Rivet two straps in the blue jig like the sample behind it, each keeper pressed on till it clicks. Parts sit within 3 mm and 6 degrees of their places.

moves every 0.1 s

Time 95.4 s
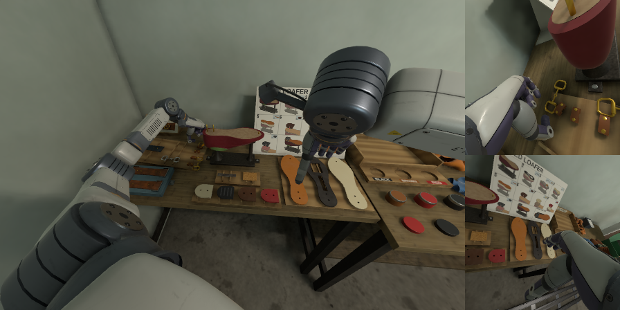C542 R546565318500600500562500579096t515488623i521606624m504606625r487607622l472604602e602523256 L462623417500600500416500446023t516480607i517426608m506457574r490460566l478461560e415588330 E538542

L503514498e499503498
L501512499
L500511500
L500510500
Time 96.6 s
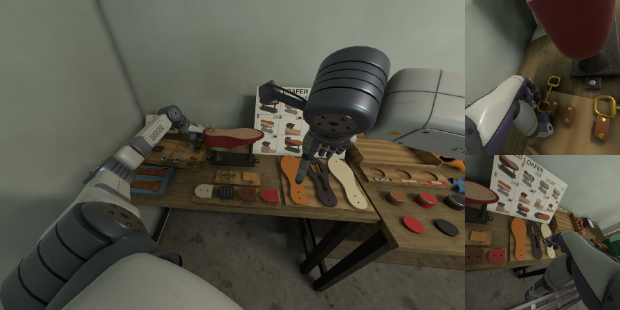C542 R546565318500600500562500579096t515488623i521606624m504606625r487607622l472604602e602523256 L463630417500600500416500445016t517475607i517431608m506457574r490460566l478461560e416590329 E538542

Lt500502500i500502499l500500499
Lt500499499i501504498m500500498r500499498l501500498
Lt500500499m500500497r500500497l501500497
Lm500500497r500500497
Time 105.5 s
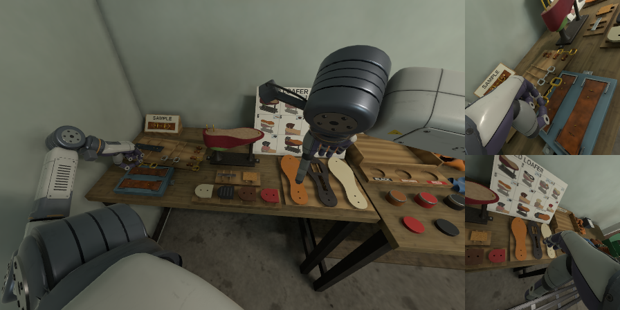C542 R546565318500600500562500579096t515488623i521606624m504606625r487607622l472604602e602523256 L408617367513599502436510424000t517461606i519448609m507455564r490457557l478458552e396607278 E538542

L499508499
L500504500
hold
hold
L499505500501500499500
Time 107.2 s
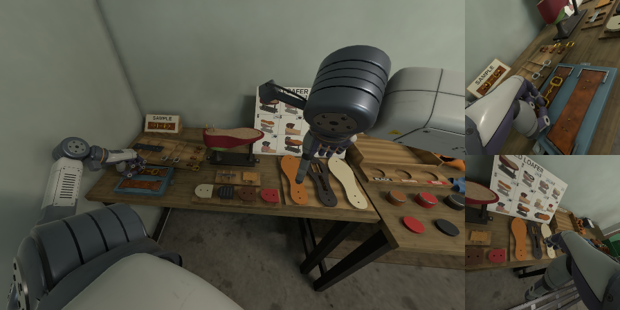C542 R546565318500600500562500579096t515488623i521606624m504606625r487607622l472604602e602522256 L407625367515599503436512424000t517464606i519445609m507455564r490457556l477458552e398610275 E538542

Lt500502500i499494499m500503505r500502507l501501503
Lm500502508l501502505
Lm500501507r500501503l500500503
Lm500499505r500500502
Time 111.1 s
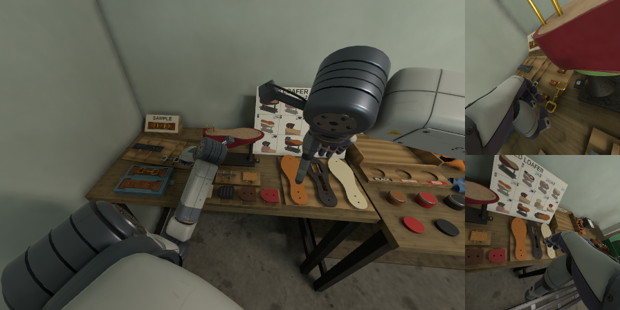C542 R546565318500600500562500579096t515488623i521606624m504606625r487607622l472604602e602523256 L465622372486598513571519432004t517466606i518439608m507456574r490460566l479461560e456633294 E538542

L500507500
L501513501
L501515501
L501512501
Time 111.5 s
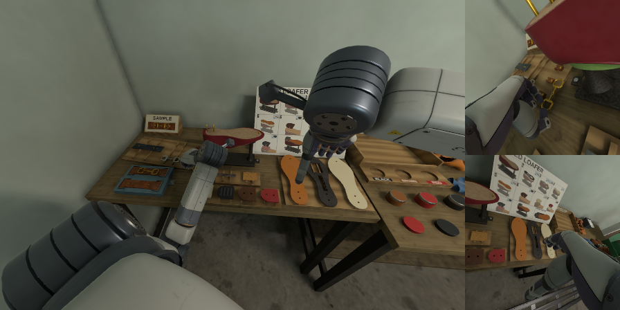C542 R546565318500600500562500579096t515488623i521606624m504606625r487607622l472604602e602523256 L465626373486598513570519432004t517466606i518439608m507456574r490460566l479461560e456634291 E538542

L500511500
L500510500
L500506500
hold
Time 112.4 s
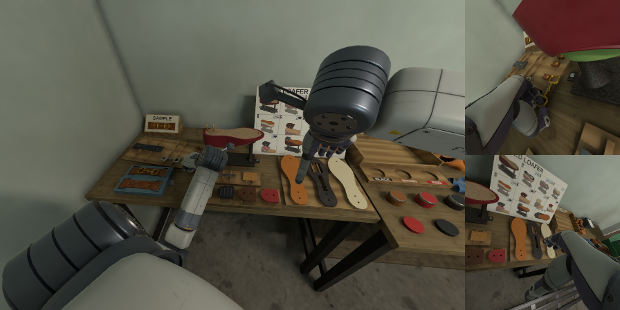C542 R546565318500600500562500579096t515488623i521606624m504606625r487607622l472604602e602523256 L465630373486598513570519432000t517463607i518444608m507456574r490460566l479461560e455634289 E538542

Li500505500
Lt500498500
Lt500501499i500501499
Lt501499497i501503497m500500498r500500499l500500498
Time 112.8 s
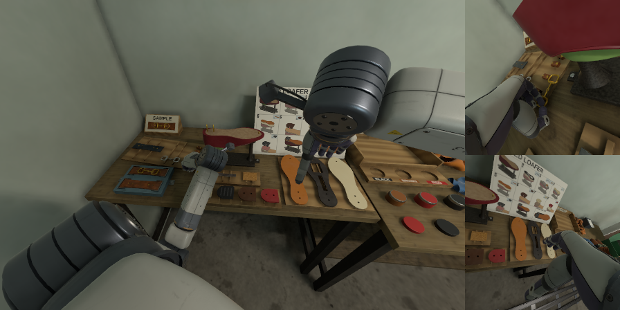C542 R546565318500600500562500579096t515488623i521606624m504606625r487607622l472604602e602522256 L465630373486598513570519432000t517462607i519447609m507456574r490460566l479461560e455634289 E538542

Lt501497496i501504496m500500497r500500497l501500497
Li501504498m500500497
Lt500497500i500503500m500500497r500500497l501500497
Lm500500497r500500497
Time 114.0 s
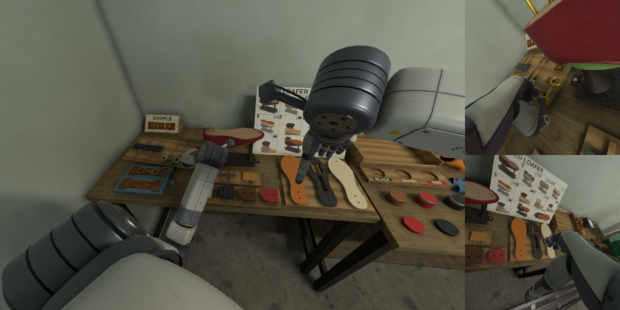C542 R546565318500600500562500579096t515488623i521606624m504606625r487607622l472604602e602523256 L465625372486598513570519432000t518462606i519448608m507456567r490459560l479459554e456634292 E538542

L498474500500501500500i501506496m500500499r500499498e511496514
L493476498500504500500t501494497m500499498l500499498e510497508
L487483495499508500500i501507495m500500497r499499498
L481489492499514500500
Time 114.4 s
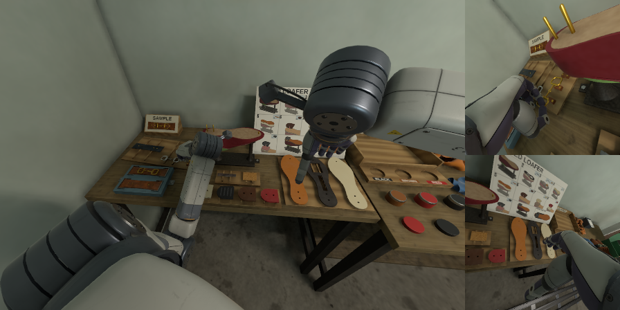C542 R546565318500600500562500579096t515488623i521606624m504606625r487607622l472604602e602522256 L462615372487598514566519428000t518461606i520448608m507455565r490458558l478459552e458632296 E538542

L477496491499517500500
L475499490500519500500m500499499r500499498l500500499
L474500490500519500500
L473499490500520500500
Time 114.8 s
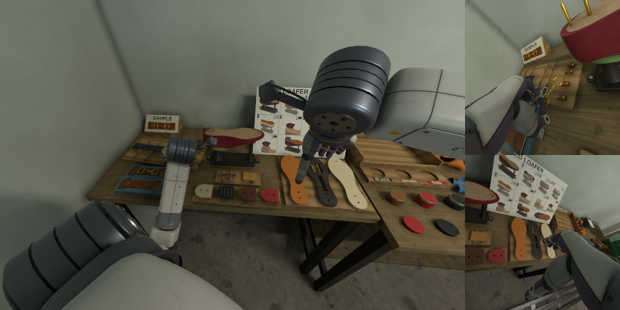C542 R546565318500600500562500579096t515488623i521606624m504606625r487607622l472604602e602523256 L453614368491598516545518413000t518461606i520448608m507455563r490457556l478458551e448634289 E538542

L473499490499520500500
L474500489499519500500e465496479
L474500489499519500500e465494478
L473500490499519500500
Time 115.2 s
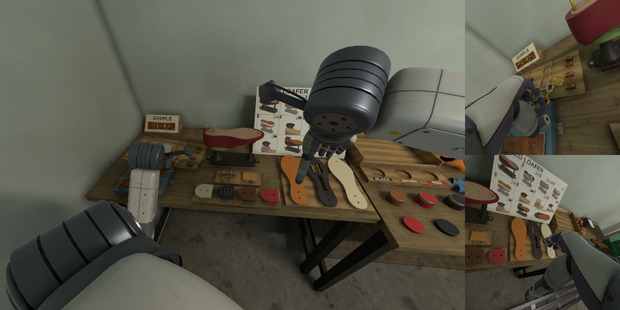C542 R546565318500600500562500579096t515488623i521606624m504606625r487607622l472604602e602523256 L442614364495599516519517403000t518461606i520448608m507455563r490457556l478458551e434632280 E538542

L474499490499520500500
L475500490499519500500
L475500490500519499500
L474500490499519499500
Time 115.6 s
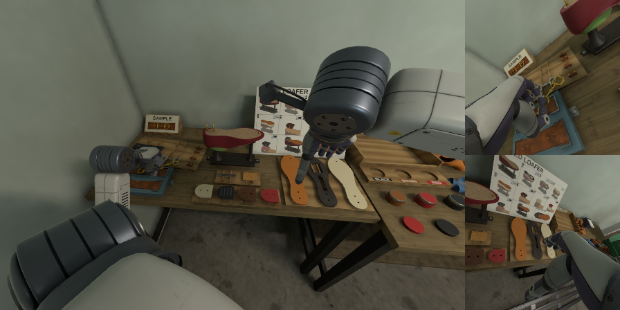C542 R546565318500600500562500579096t515488623i521606624m504606625r487607622l472604602e602523256 L431614360500599516492515402000t518461606i520448608m507455563r490457556l478458551e425630273 E538542

L473500490499520499500
L474500491499520500500
L474500490499520500500
L474499490499519500500
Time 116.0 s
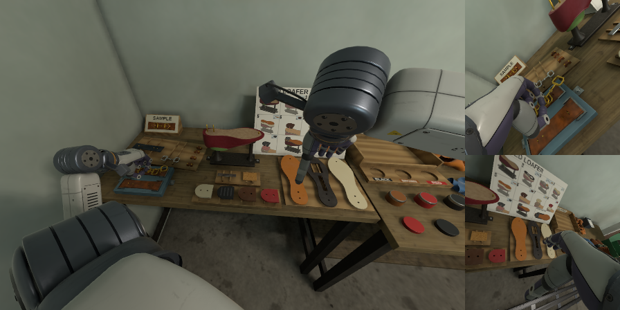C542 R546565318500600500562500579096t515488623i521606624m504606625r487607622l472604602e602523256 L420614356504599514464514408000t518461606i520448608m507455563r490457556l478458551e417626270 E538542

L474500490499519500500
L474500491499519500500e474482494
L478502492499518500500e471479490
L483503494499515500500e477482491
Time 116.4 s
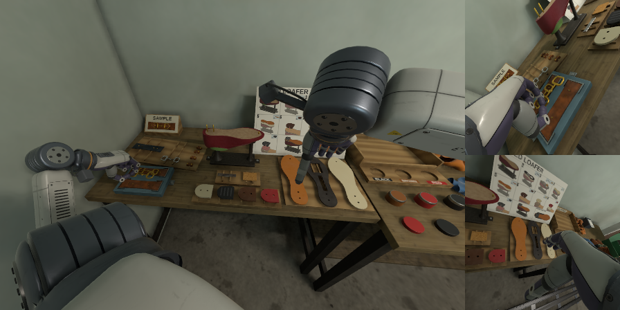C542 R546565318500600500562500579096t515488623i521606624m504606625r487607622l472604602e602523256 L410614352508599511441513420000t518461606i520448608m507455563r490457556l478458551e407619267 E538542

L488507496500510500500e488490494
L492511497500504500500
L496511498
L499507499
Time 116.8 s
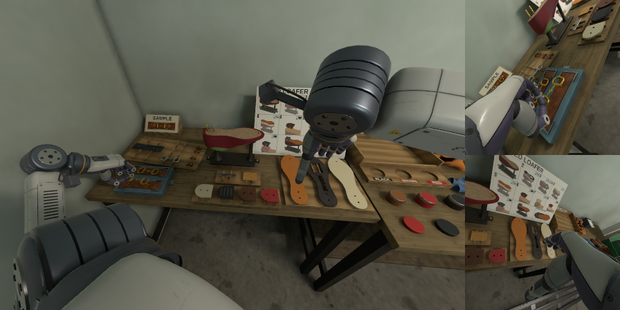C542 R546565318500600500562500578096t515488623i521606624m504606625r487607622l472604602e602522256 L406618350509599510434513426000t518461606i520448608m507455563r490457556l478458551e404616265 E538542

hold
hold
hold
L500502500500497499500
L499505501500494498500
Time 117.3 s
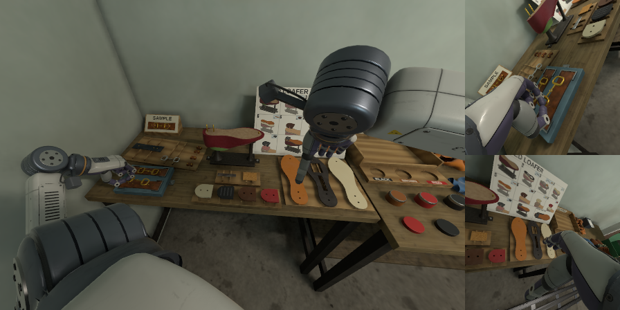C542 R546565318500600500562500578096t515488623i521606624m504606625r487607622l472604602e602522256 L406619350509599510435513425000t518461606i520448608m507455563r490457556l478458551e405617264 E538542

L499506501499493498500
L499506501499493498500t501495498
L500507500500495499500
L500507500
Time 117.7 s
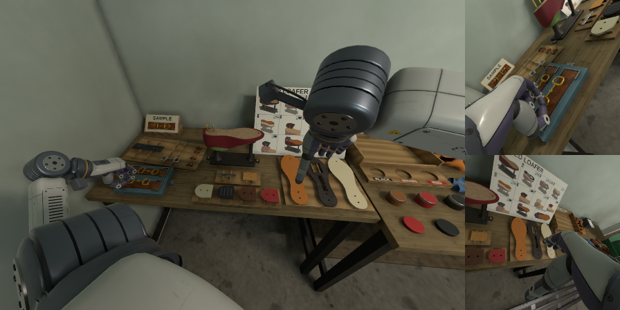C542 R546565318500600500562500579096t515488623i521606624m504606625r487607622l472604602e602522256 L406621350511599510443514419000t518461606i520448608m507455563r490457556l478458551e407619263 E538542

L500507500
L500507500
L500507500
L500506500t501496499i500506496
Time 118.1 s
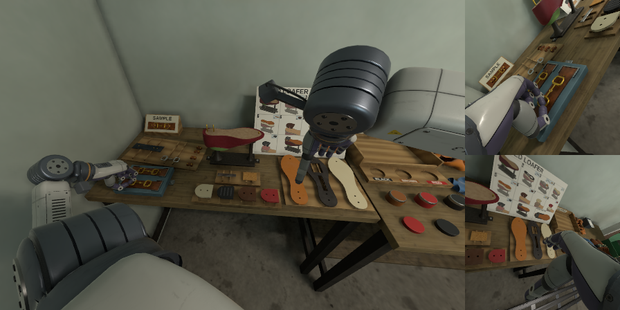C542 R546565318500600500562500579096t515488623i521606624m504606625r487607622l472604602e602522256 L406624351511599510443515419000t518461606i520448608m507455563r490457556l478458551e408620262 E538542

Lt501499500i500502499
L500501500t500501500i500499500
Lt500503500i500497500
Lt500506500i500495500
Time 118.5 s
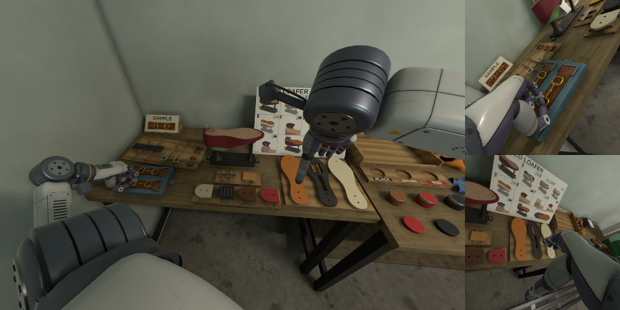C542 R546565318500600500562500579096t515488623i521606624m504606625r487607622l472604602e602522256 L406625351511599510443515419000t518463606i520447608m507455563r490457556l478458551e409620261 E538542

Lt500506500i499491500m500501505r500502504l501502504
Lt500502500i499494499m500501506r500501503l500501503
Li498497499m499500506r500502507l501502506
Lm499500506r500501504l500500503
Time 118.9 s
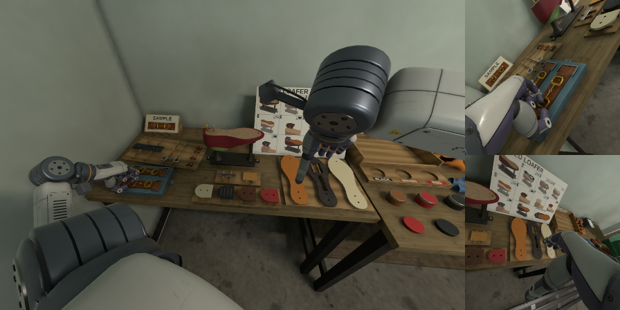C542 R546565318500600500562500579096t515488623i521606624m504606625r487607622l472604602e602522256 L406625351511599510443515419004t518467606i519440608m507456569r490458560l478460555e409620261 E538542

Lm500501505r500500504l500500503
Lm500500502r500500502l500500502
Lm500500502r500500502
Lr500500502
Lr500500502l501500501
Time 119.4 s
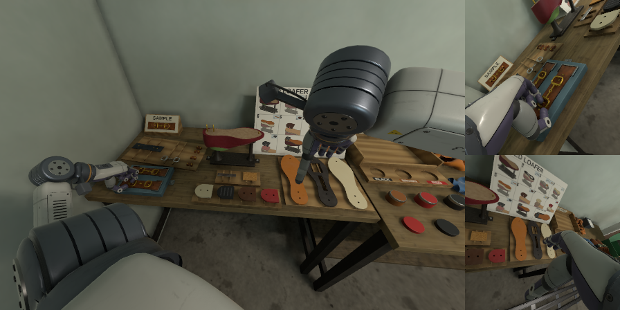C542 R546565318500600500562500579096t515488623i521606624m504606625r487607622l472604602e602522256 L406625351511599510443515419003t518466606i518439608m506457574r490459565l478461558e409620261 E538542

L500496500t500503500i500497500r500501501
L502488500r500501501
L503485500499496500500
L504490501498490501500
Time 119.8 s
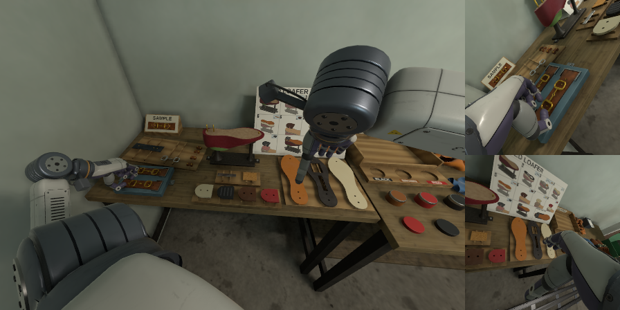C542 R546565318500600500562500579096t515488623i521606624m504606625r487607622l472604602e602522256 L407621351510599510446514417007t518469606i518437608m506456574r490460566l479461559e408619262 E538542

L506496501497485501500
L508499501497482502500
L508499501496481502500
L508499502496481502500
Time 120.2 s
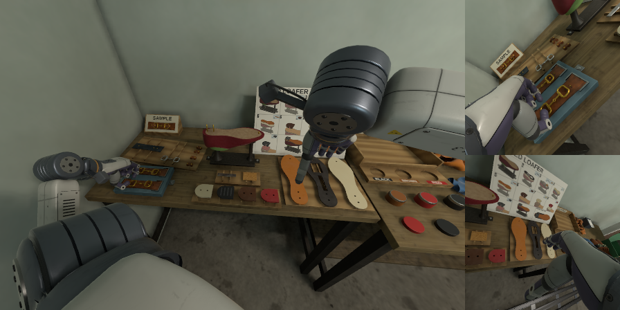C542 R546565318500600500562500579096t515488623i521606624m504606625r487607622l472604602e602522256 L409620351505600507469508405008t518469606i518437608m506456574r490460566l479461559e410621261 E538542

L508500502496481502500
L509501502497481502500
L509500502497482502500
L508500502497483501500
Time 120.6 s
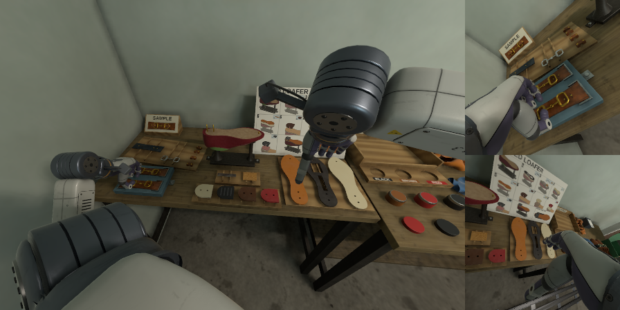C542 R546565318500600500562500578096t515488623i521606624m504606625r487607622l472604602e602522256 L413620352501600503495503400008t518469606i518437608m506456574r490460566l479461559e412623262 E538542

L506501501497486501500
L505502501498491501500
L503502501499495501500
hold
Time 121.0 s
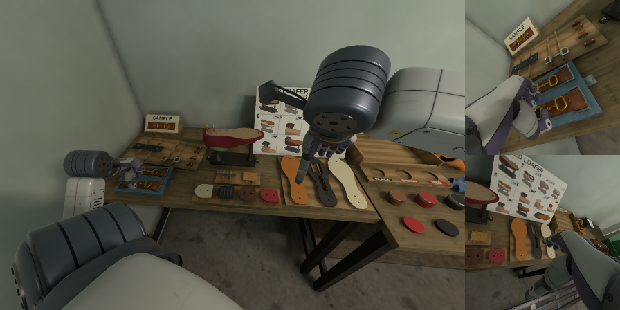C542 R546565318500600500562500579096t515488623i521606624m504606625r487607622l472604602e602522256 L414621352500600500507500400008t518469606i518437608m506456574r490460566l479461559e413624263 E538542

hold
hold
L500504500
L500507500
L500508499
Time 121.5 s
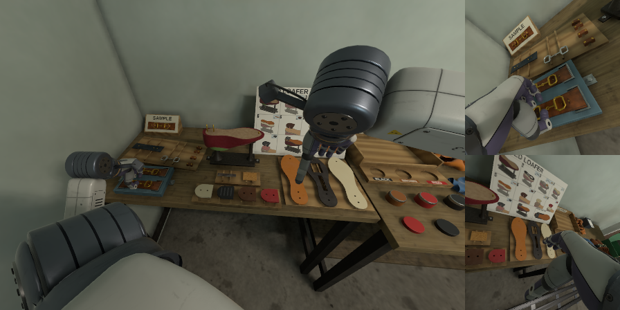C542 R546565318500600500562500579096t515488623i521606624m504606625r487607622l472604602e602522256 L414622352500600500507500400008t518469606i518437608m506456574r490460566l479461559e414624263 E538542

L500508500
L501508500500499500500
L501507500
L500504500
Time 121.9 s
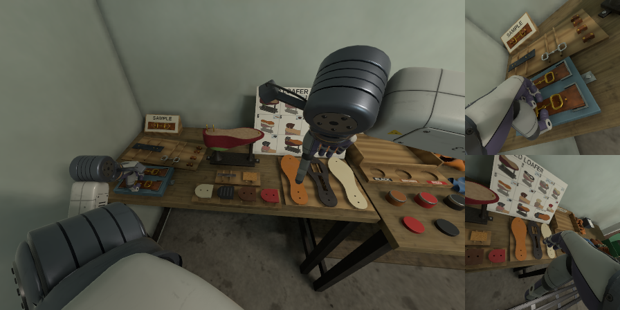C542 R546565318500600500562500578096t515488623i521606624m504606625r487607622l472604602e602522256 L415626352500600500508500400008t518469606i518437608m506456574r490460566l479461559e416625261 E538542

L500502500
hold
Lt499495500i500505500
hold
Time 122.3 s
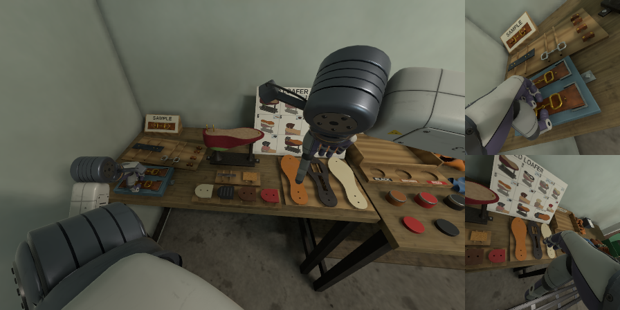C542 R546565318500600500562500578096t515488623i521606624m504606625r487607622l472604602e602522256 L415626352500600500508500400006t518468606i518437608m506456574r490460566l479461559e416625261 E538542

Lt500496500i500505500
Li500505500
Lt500499500i500505500
Lt500499500i501505500
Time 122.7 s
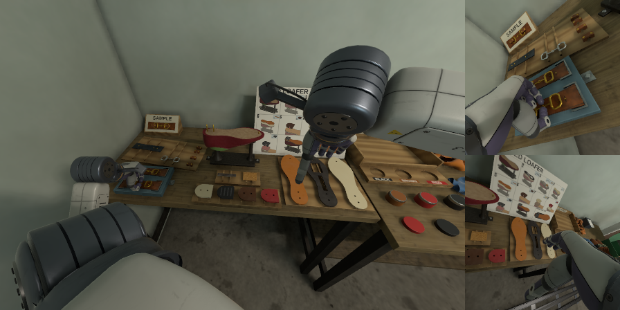C542 R546565318500600500562500579096t515488623i521606624m504606625r487607622l472604602e602522256 L415626352500600500508500400000t518464606i519444608m506456574r490460566l479461559e416625261 E538542

Lt500498500i501505500
Lt500497500
Lt500497500
L500500500500501500500t500496500
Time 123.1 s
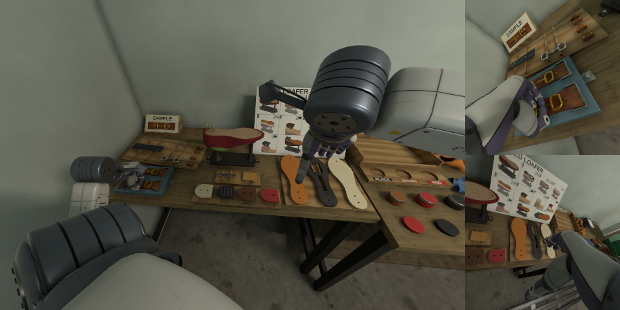C542 R546565318500600500562500579096t515488623i521606624m504606625r487607622l472604602e602522256 L415626352500600500508500400000t517462606i519448608m506456574r490460566l479461559e416625261 E538542

L500500499500502500500t500496500
L500500499500503500500t500500499i500501499
L501500499499503500500t500500499i500502499
Li500501500
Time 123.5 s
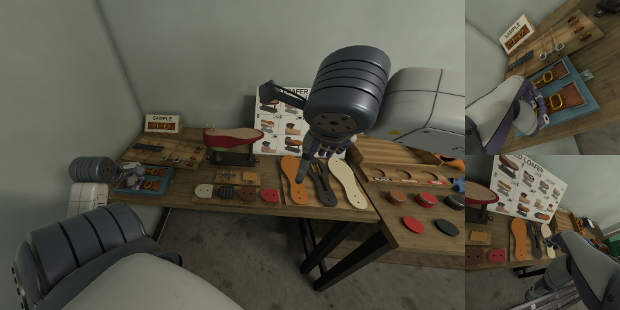C542 R546565318500600500562500579096t515488623i521606624m504606625r487607622l472604602e602522256 L415626352500600500504500400000t517461606i519449608m506456574r490460566l479461559e415624260 E538542

L500500500t500501500i500499500
Lt500503500i500496500
Lt500505500i499494500
Lt500506500i499490500
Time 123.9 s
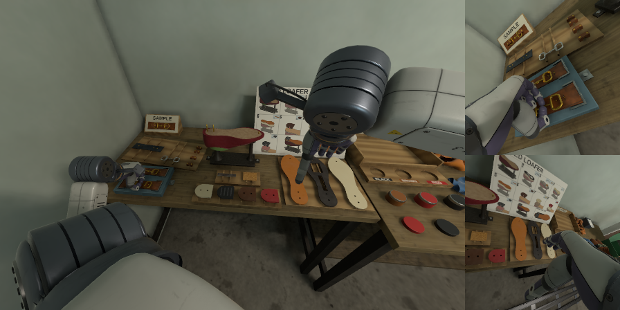C542 R546565318500600500562500579096t515488623i521606624m504606625r487607622l472604602e602522256 L415626351500600499504499400000t517463606i519445608m506456574r490460566l479461559e415624260 E538542

Li499493500
hold
hold
hold
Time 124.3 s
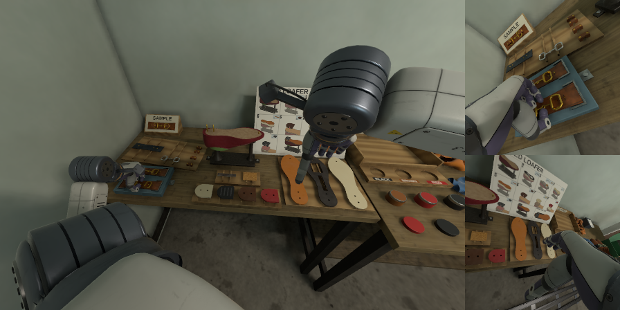C542 R546565318500600500562500579096t515488623i521606624m504606625r487607622l472604602e602522256 L415626351500600499504499400005t517467606i518438608m506456574r490460566l479461559e415624260 E538542

L500493500e501501505
L500486502t500502500i499499500e497499511
L501481513500501500500
L502482525
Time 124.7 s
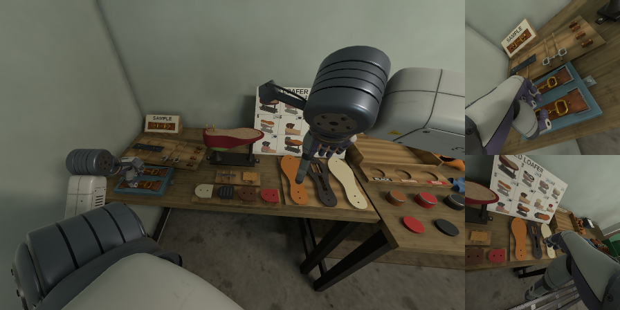C542 R546565318500600500562500579096t515488623i521606624m504606625r487607622l472604602e602523256 L415620355500600500503500400007t517469606i518438608m506456574r490460566l479461559e413624265 E538542

L502488535500502500500i500499500
L501497535
L501505526501502500500
L501510514
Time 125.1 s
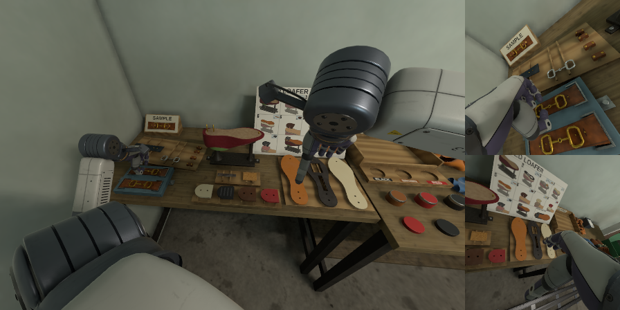C542 R546565318500600500562500579096t515488623i521606624m504606625r487607622l472604602e602522255 L416620367500600500501500400007t517469606i518437608m506456574r490460566l479461559e410620277 E538542

L500508505
L500503501
hold
hold
L500503500
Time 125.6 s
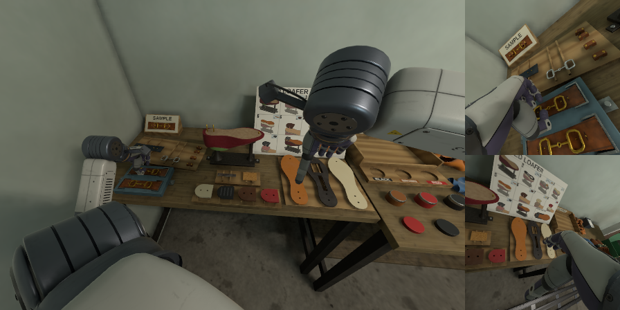C542 R546565318500600500562500579096t515488623i521606624m504606625r487607622l472604602e602522256 L416621368500600500501500400007t517469606i518437608m506456574r490460566l479461559e411621277 E538542

L501506500
L501509500
L500509500
L500508500500499500500
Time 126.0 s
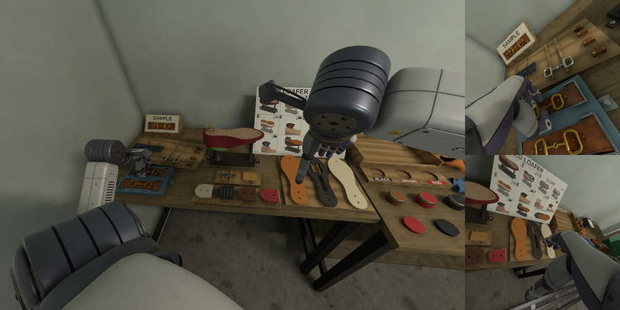C542 R546565318500600500562500579096t515488623i521606624m504606625r487607622l472604602e602522256 L416625368500600500501500400007t517469606i518437608m506456574r490460566l479461559e412622276 E538542

L501507500
hold
hold
L500500500
Lt500495500i500505500
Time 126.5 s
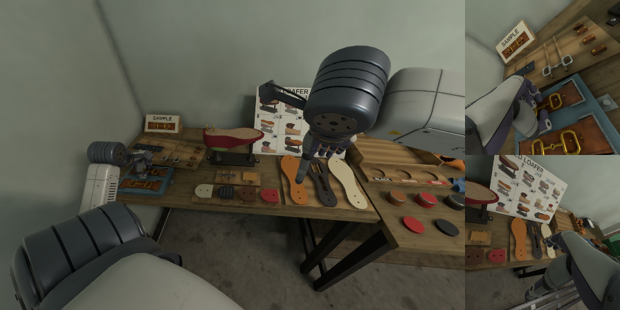C542 R546565318500600500562500579096t515488623i521606624m504606625r487607622l472604602e602522256 L416626368500600500502500400007t517469606i518437608m506456574r490460566l479461559e413622275 E538542

hold
Li500505500
Li500505500
Lt500499500i501505500
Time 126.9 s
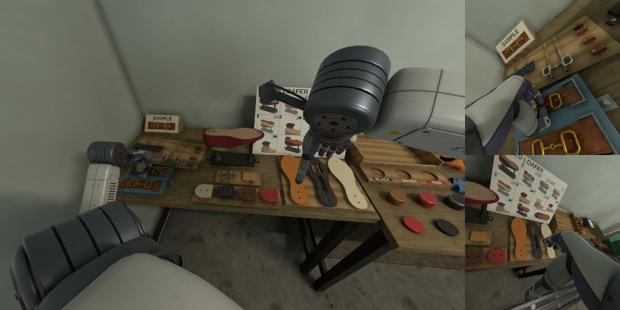C542 R546565318500600500562500579096t515488623i521606624m504606625r487607622l472604602e602523256 L416626368500600500502500400000t517464606i518443608m506456574r490460566l479461559e413623275 E538542

Lt500504500i501505500
Lt500503500
Lt500499499i500502498m500500499r500500499
Lm500500497r500500497l500500498
